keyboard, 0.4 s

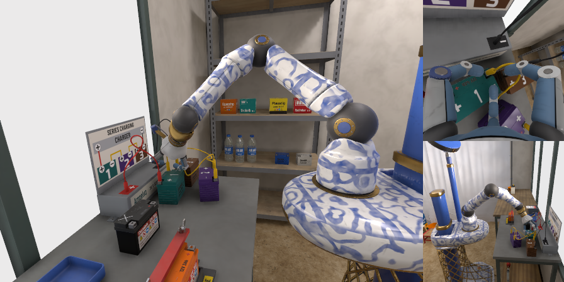R -169 271 751, -37 70 61, 84 -3 54, 41, tips 0 -27 133, 26 14 132, -25 15 133. Base. Camera 393, -1 26 97, 100 4 0

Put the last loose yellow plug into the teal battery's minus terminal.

> d22 r56 s36 x4 index -6 -2 0 middle 4 -1 -1
